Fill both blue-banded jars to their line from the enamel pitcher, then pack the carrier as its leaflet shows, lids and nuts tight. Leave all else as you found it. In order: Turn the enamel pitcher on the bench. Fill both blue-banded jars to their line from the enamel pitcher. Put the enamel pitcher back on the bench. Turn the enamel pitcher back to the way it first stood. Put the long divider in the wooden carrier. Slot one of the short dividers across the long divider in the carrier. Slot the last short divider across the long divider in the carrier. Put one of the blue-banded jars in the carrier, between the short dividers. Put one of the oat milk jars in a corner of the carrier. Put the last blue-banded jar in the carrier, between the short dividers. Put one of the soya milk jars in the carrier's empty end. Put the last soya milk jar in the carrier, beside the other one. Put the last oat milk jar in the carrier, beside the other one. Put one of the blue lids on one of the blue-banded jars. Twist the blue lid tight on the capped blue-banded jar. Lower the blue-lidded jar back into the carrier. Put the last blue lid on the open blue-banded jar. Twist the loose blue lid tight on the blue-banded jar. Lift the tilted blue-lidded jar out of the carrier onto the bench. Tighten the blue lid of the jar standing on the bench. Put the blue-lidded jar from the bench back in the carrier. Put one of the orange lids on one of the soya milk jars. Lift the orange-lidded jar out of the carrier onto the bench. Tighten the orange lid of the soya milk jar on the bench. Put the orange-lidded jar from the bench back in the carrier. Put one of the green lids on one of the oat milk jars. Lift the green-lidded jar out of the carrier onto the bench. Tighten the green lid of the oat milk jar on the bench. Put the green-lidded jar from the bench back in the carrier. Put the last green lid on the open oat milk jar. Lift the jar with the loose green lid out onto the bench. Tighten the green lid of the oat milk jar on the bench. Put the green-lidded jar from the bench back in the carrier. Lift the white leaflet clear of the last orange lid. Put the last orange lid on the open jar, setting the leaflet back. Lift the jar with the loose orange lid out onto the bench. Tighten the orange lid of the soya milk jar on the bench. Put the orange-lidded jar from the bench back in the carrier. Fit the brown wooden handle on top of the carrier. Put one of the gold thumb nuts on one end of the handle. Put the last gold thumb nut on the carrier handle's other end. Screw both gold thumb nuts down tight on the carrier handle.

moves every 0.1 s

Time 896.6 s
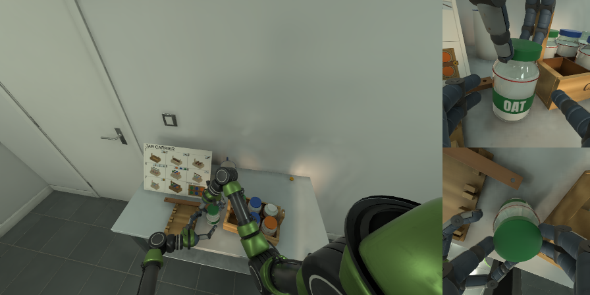C541 R490687353500600499593500536049t500468644i512533646m488534646e539657284 L484699345563520575576500436085t500552645i512449647m488450646e444660232 E480541

L518504519
L516504517
L514504515t500495500i500504500m500505500
L509502510t500487500i500512500m500512500
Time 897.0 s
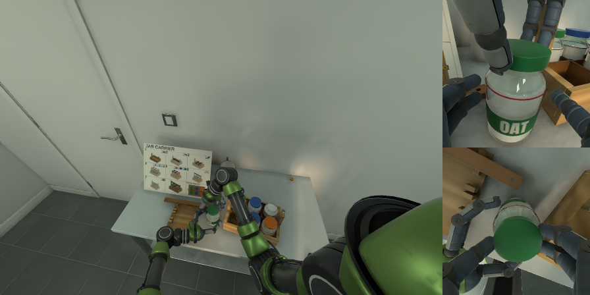C541 R490687353500600499593500536049t500468644i512533646m488534646e539657284 L489701351563520575576500436081t500549645i512451647m488452646e444659239 E480541

Lm500512500
Lt500488500i500512500m500512500
Lt500499500i500500499m500501500
Lt500486498i500510499m500510499
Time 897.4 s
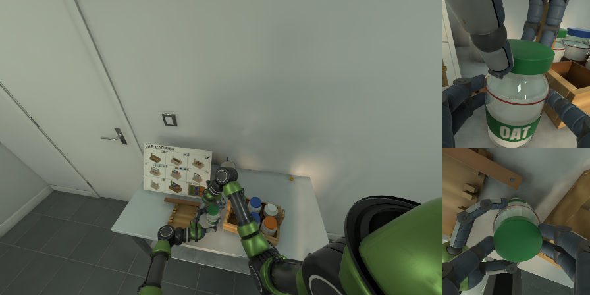C541 R490687353501600499593500536049t500468644i512533646m488534646e539657284 L490701352563521575576500436067t500542646i512458647m488458647e444659240 E480541

Lt500472494i500521497m500521497
Lt500463488i500529494m500530494
Li500529494
Lt500464488i500531493m500531493
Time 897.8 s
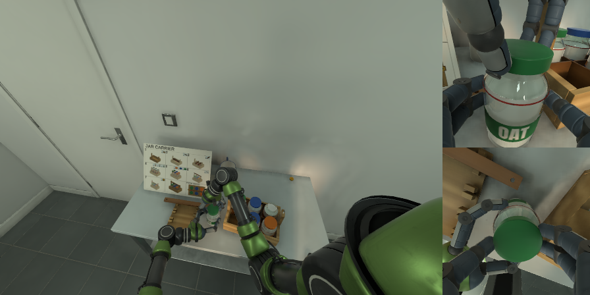C541 R490687353500600499593500536049t500468644i512533646m488534646e539657284 L490701352563521575577500436063t500539645i512459646m488458646e444659240 E480541

R500499499500502500500t500533488i500471491m500470491 Lm500532493
R500499499500513500500
R500499499500525500500
R500499499500534500500
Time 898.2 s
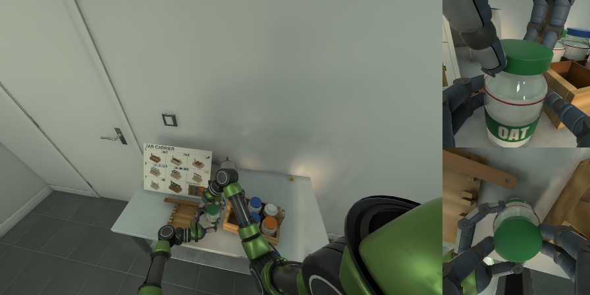C541 R490687353501600498598500519048t500468644i512533646m488534646e539658282 L490701352563521575576500435063t500539645i512459646m488458647e444659240 E480541

R500499499500536500500
R500499499501537500500
R500499499501538500500
R501499499501538500500
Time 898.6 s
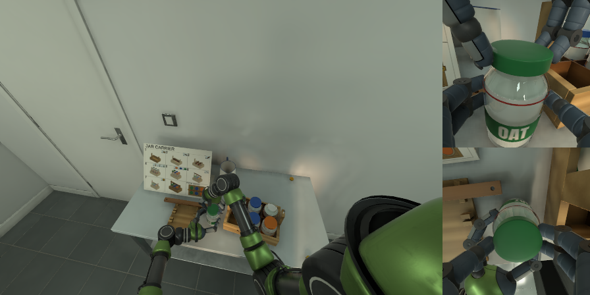C541 R490687353500600498597500475048t500468644i512533646m488533646e541659276 L490701352563521575576500435063t500539645i512459646m488458647e444659240 E480541

R501499499501538501500
R501499499501537500500
R501499499501535500500
R500499499501525500500
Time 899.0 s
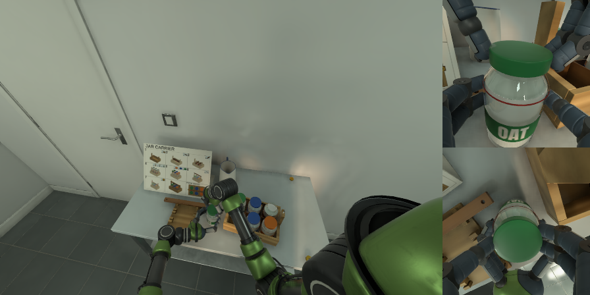C541 R490688353499600499578500438048t500468644i512533646m488533646e543660271 L490701352563521575576500435063t500539644i512459647m488458647e444659241 E480541

hold
R500499499500505500500
hold
hold
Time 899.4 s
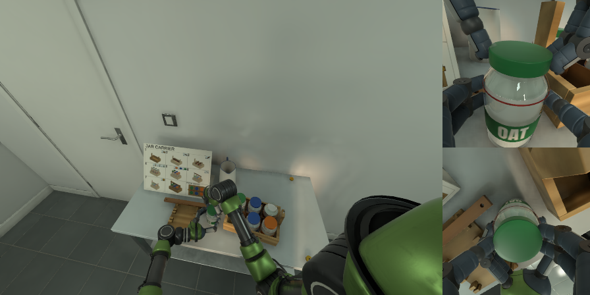C541 R490688353499600499574500432048t500468644i512533646m488533646e543660270 L490701352564521574576500435063t500539644i512459647m488458647e444659241 E480541

R501500499t500525492i500478494m500477494
Rt500509499i500492499m500492499
Rt500499500i500501500m500501500
Rt500498500i500502500m500502500
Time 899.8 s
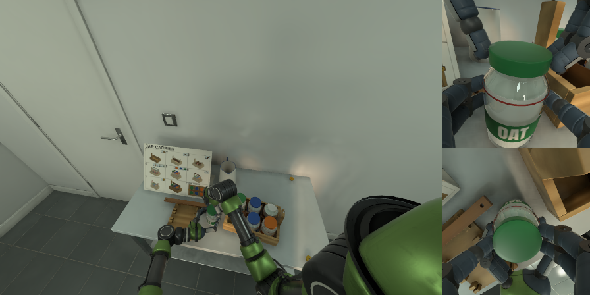C541 R490688353499600499574500432052t500465645i512534646m488535646e543660270 L490701352564521574576500435063t500539644i512459646m488458647e444659241 E480541

R500500499t500498500i500503500m500503500
Rt500497500i500504500m500504500
hold
Rm500502500
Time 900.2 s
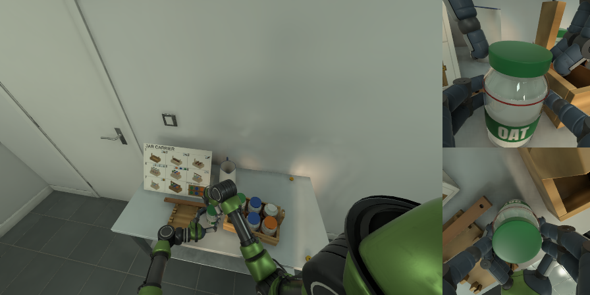C541 R490688353499600499573500432059t500462645i512538646m488538646e543660270 L489701352563521575576500435063t500539644i512458646m488458646e444659241 E480541

Rt500498500
Ri500501500
R500499499500497500500
R500499498500484500500
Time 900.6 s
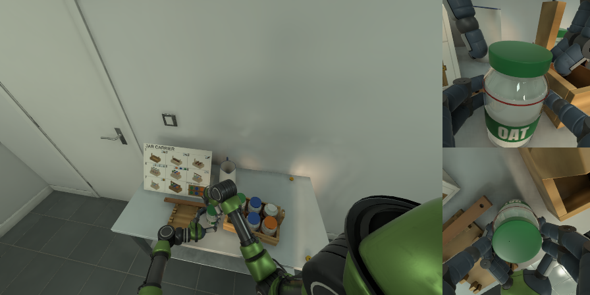C541 R490688353499600499574500433061t500461645i512538646m488538646e543660270 L489701352563521575576500436063t500539644i512458646m488458646e444659241 E480541

R500499498500468500500t500499501
R500499498501456500500
R500499499501454500500t500505500i500496500m500496500
R500499499500466500500t500512500i500488500m500488500
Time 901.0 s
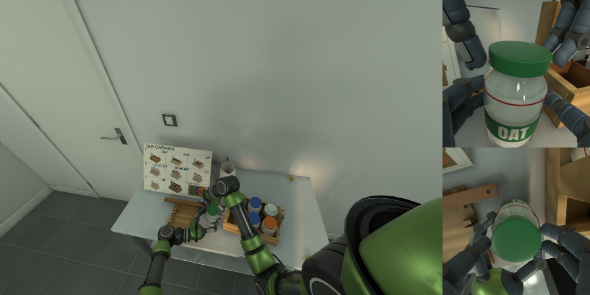C541 R490688353500600499597500475057t500462645i512537646m488537646e542659274 L489701352563521575576500436063t500539644i512458646m488458646e444659241 E480541

Rt500512500i500488500
Rt500499500i500492500m500493500
Rt500513497i500491498m500492498
Rt500528491i500482495m500483495
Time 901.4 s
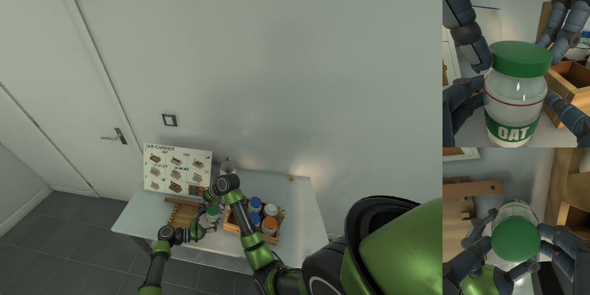C541 R490688353500600498599500484051t500465645i512532647m488532647e542659276 L489701352563521575577500436063t500539644i512458646m488458646e444659240 E480541

Rt500538485i500474491m500475492
Rt500536486
R500499499500501500500t500535486i500471491m500473492 L500499499
R500499499500508500500m500472492
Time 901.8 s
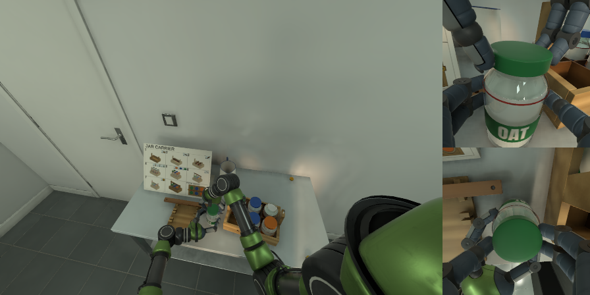C541 R490688353500600498599500484048t500467644i512533647m488532646e542659276 L490701352563521575576500435063t500539644i512459646m488458646e444659240 E480541

R500499499501516500500
R500499499501523501500
R500499499501525501500
R500499499500526501500
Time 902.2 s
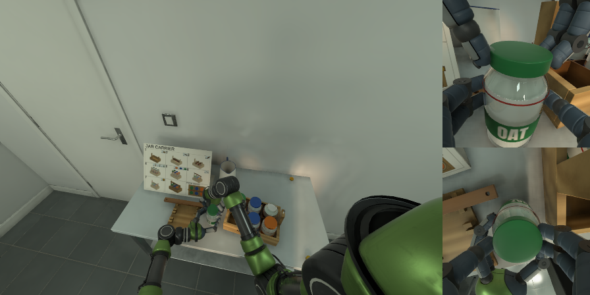C541 R490688353499600499592500460048t500467644i512532646m488533647e542660273 L490701352564521574576500435063t500539644i512458646m488458647e444659241 E480541

R500500499500526500500 Lt500465490m500532492
R500500499500526500500
R500500499500525500500t500527491i500479494m500478494
R500499498501518501500t500509498i500493499m500492499
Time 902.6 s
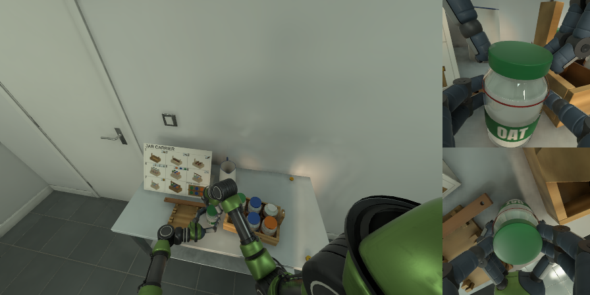C541 R490688353499600498577499436048t500467644i512531646m488534647e543660271 L489701352564520574575500434063t500538644i512458646m488458647e444659241 E480541

Rt500499500i500502500m500499500
Rt500498500i500503500m500501500
R500499499500502500500t500497500i500504500m500502500
Rt500497500i500504500m500504500
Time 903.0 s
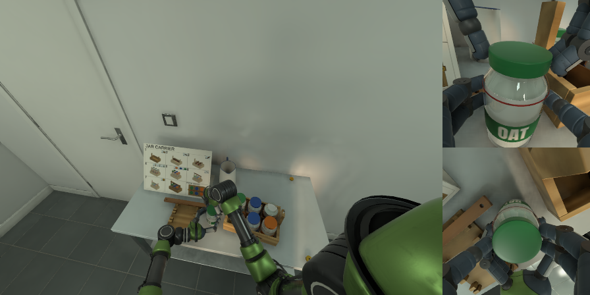C541 R490688353499600499573500432055t500464644i512536646m488536647e543660270 L489701352563521575576500435063t500539644i512458646m488458646e444659241 E480541

Rt500496500i500505500m500504500
Rt500497501i500503500
hold
hold
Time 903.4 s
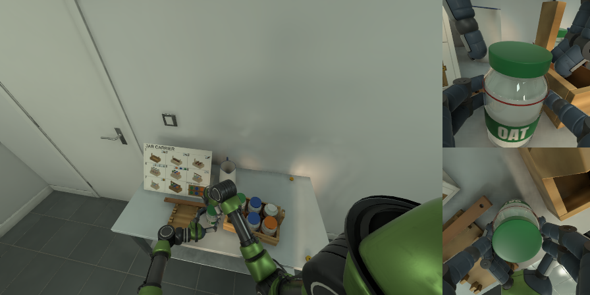C541 R490688353499600499573500432062t500460645i512539646m488539647e543660270 L490701352563521575576500436063t500539644i512458646m488458646e444659241 E480541

R500500498500497500500
R500499498500483500500
R500499498500468500500
R500498499500456500500
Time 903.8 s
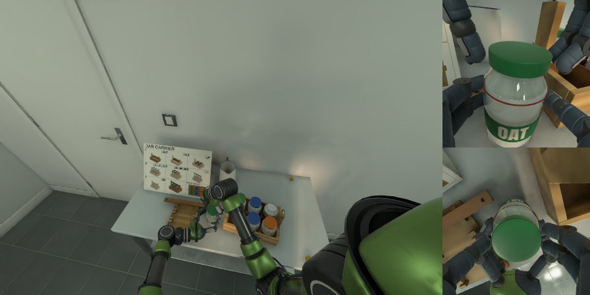C541 R490688353499600499587500450062t500460645i512539646m488539647e543660271 L490701352563521575576500436063t500539644i512458646m488458646e444659241 E480541

R501498499500454500500t500504500i500496500m500496500
R500498499500466500500t500512500i500488500m500488500
Rt500512500i500488500m500488500
R500499499t500504500i500493500m500488500
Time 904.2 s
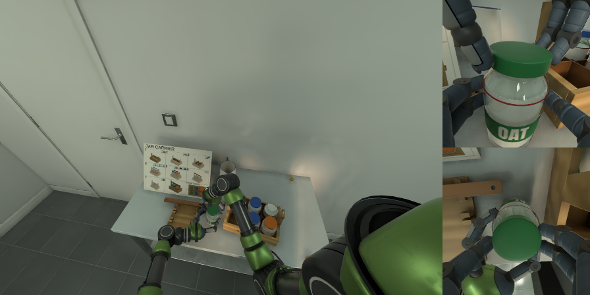C541 R490688353500600499599500484051t500465646i512534647m488533647e542659276 L490701352563521575577500436063t500539644i512458646m488458646e444659240 E480541

Rt500507498i500495499m500496499
Rt500521494i500485496m500486496
Rt500534487i500475493m500476492
Rt500536485i500472491m500473491
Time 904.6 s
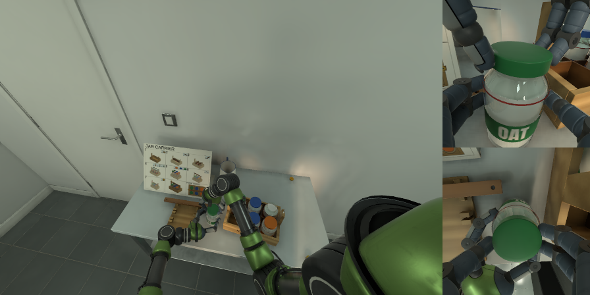C541 R490688353500600498599500484048t500467645i512533647m488532647e542659276 L490701352563521575577500436063t500539644i512459646m488458646e444659240 E480541

Ri500471491m500472491
hold
R500498499501501501500t500534487
R500499499501508501500
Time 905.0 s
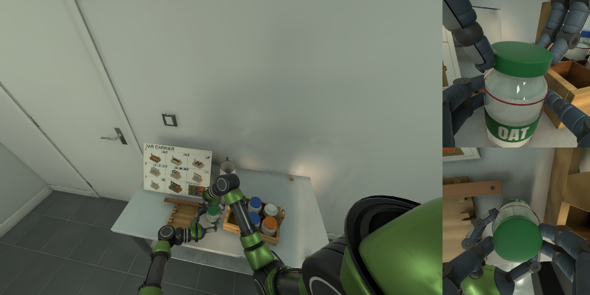C541 R490688353500600499599500483048t500468644i512533647m488532647e542659276 L490701352563521575577500436063t500539644i512459646m488458646e444659240 E480541

R500499499500515501500
R500500499500521500500
R500500499500524500500
R500500499500526500500
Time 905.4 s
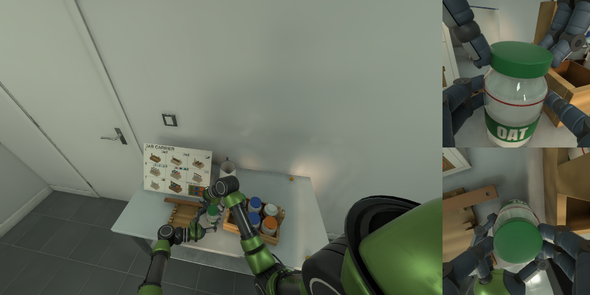C541 R490688353500600499593499462048t500468644i512533646m488533647e542659274 L490701352565521574575500434063t500539644i512459647m488458647e444659241 E480541

R500500498500525501500
R500500498500519501500m500469491
R500500498i500474493m500468490
hold
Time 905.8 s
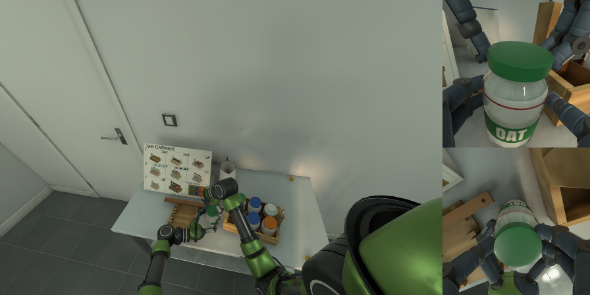C541 R490688354499600499584500446046t500468644i512529646m488534647e543660272 L489701351565520574575500434063t500538644i512459647m488458647e444659241 E480541

R499500498
Ri500477493
hold
R499499497500500501500
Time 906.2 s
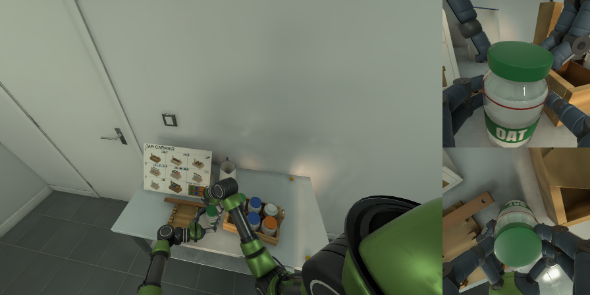C541 R490688354500600499584500446046t500468644i512529646m488534647e543660272 L489701351564520574575500434063t500538644i512459646m488458647e444659241 E480541

R500499498500498501500t500526492i500483496m500475494 Lt500474494i500524496m500525495
R500498498t500509498i500494499m500491499 Lt500491499i500508499m500509499
Rt500499500i500501500m500501500 Lt500501500i500499500m500499500
Rt500498500i500502500m500502500 Lt500502500i500498500m500498500
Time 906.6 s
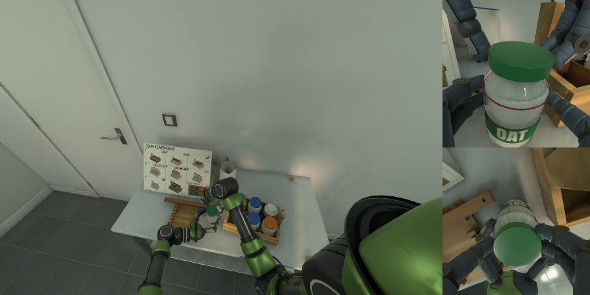C541 R490688354499600498585500448050t500466645i512531646m488535647e543660272 L489701352564520574576500435067t500541644i512458646m488457647e444659241 E480541

Rt500498500i500503500m500503500 Lt500502500i500497500m500497500
Rt500497500i500504500m500504500 Lt500503500i500496500m500496500
Rt500495500i500507500m500504499 Lt500509501i500493500m500493500
Rt500495501i500508501m500502500 Lt500508501i500496500m500496500
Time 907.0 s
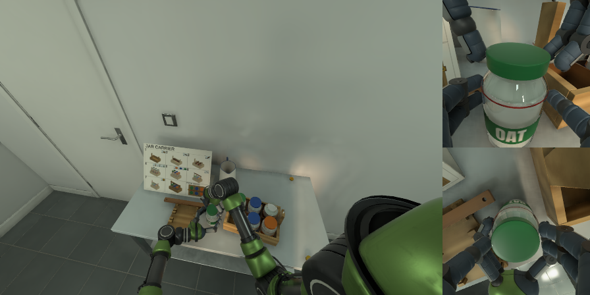C541 R490687353499600498585500447060t500461645i512536646m488539647e543660272 L490701352563521575576500435078t500547645i512452647m488452647e444659241 E480541

Ri500505501 Lt500505501
R500500499t500499500i500501500
Rt500504500i500495500m500496500 L499499498t500502500i500497500m500498500
Rt500512500i500488500m500488500 L494498491
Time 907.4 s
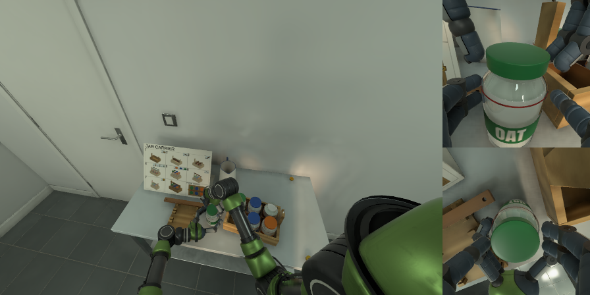C541 R490688353499600498585500447059t500461645i512537647m488538647e543660272 L489701352563521575576500436083t500551645i512450647m488450647e444659241 E480541

Rt500512500i500488500m500488500 L487495483i500498500
Rt500501500i500488500m500488500 L479493474
Rt500507499i500496499m500495499 L475491470
Rt500522494i500487496m500486496 L476491471
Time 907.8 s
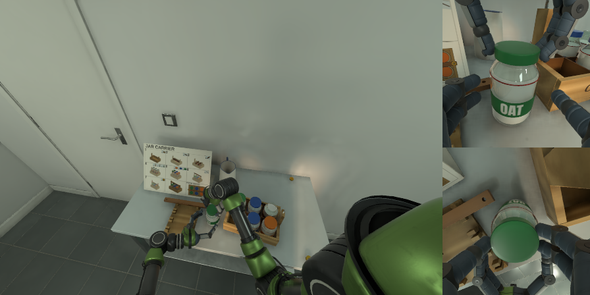C541 R490688353499600498585500447051t500463646i512531647m488531647e543660272 L482699344563521575576500436085t500552645i512449647m488449647e444660233 E480541

Rt500536487i500478493m500477492 L480492475
Rt500538485i500474492m500473491 L487495484
Ri500472491m500471490
Rt500535487m500470490
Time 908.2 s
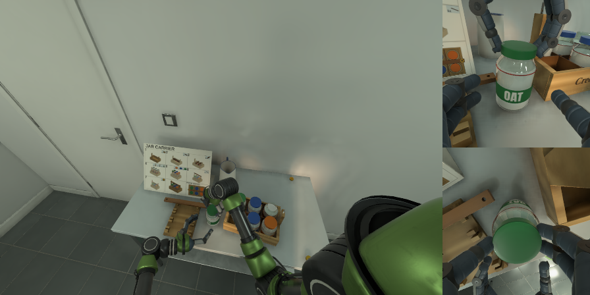C541 R490688353499600498585500447048t500467644i512531647m488533647e543660272 L478697339563521575576500436085t500552645i512449647m488449647e444661227 E480541

R500498499501500500500
hold
hold
R500489499
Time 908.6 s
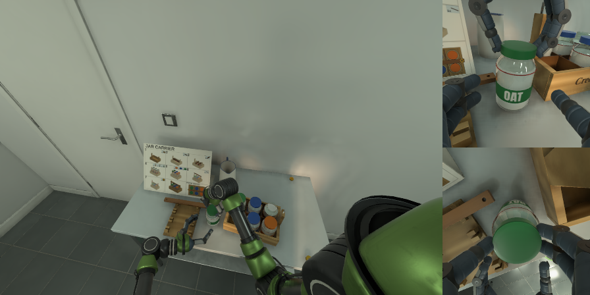C541 R490688353499600499585500447048t500467644i512531647m488533647e543660272 L478698338563521575576500436085t500552645i512449647m488449647e444661227 E480541

R501479499
R503468498500500502500
R507459497499499503500
R515450493499497505500
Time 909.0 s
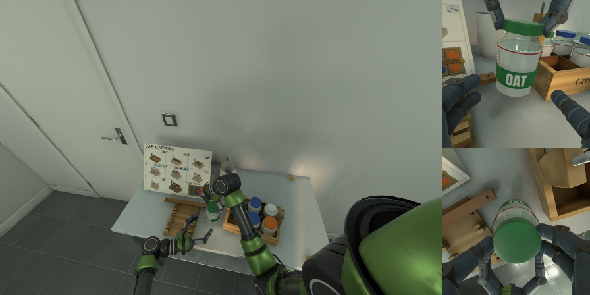C541 R491677353497600498585502448048t500467644i512531647m488533647e542660274 L478698338563521575576500436085t500552645i512449647m488449647e444661226 E480541

R524445489498496506500
R537449482497494503500
R547457478495494499500
R555465482496494495500
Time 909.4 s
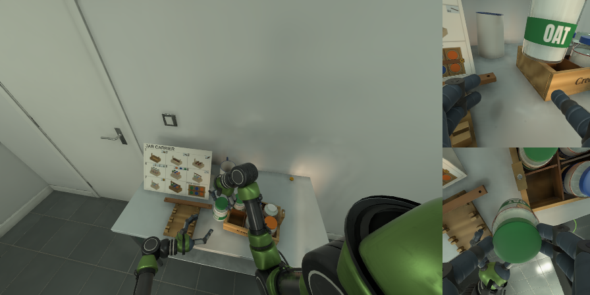C541 R504661347494600495588503453048t500467644i512531647m488533647e543659276 L478698338563521575576500436085t500552645i512449647m488449647e444661227 E480541

R557471491499495493500
R546482503503498495500
R531494510505500497500
R515511509
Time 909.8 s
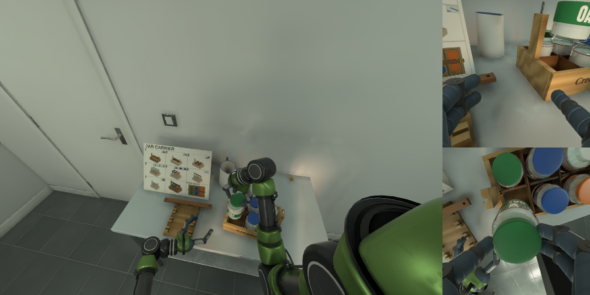C541 R518656348499600498589500455048t500467644i512531647m488533647e545659279 L478698338563521575576500436085t500552645i512449647m488449647e444661227 E480541

R506524505
R501530500
R500527499
R500517498
